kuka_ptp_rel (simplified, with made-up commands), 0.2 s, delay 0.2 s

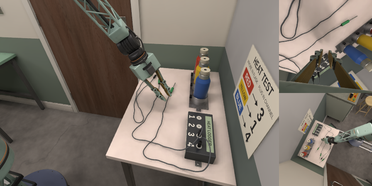R joints -38 53 94 -69 18 149, 864 523 140, 51 3 -86, 62 68 39, 26. Torso joints 257. Camera 945 -158 731, -24 73 -64, 96 26 -7

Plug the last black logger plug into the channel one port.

PTP_REL {A1 -1.40, A2 0.35, A3 -1.26, A4 15.68, A5 -1.16, A6 -5.56}
